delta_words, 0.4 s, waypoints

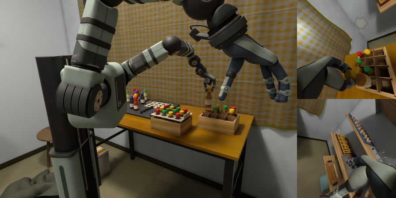R 193 93 332, 0 100 0, 100 0 -10, 81, tips 13 -10 103, 18 89 104, 3 90 105, -11 90 102. L 365 246 1047, -1 100 -3, -99 -1 -15, 20, tips 13 -21 105, 20 -54 106, 5 -53 105, -9 -36 47. Base. Camera 472, -1 27 96, 100 4 0

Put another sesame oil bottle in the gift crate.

R away 1 L left 1 down 54 away 1 tipnear 1 close 15t502485497i498510497m501505498r500500500 B500500500
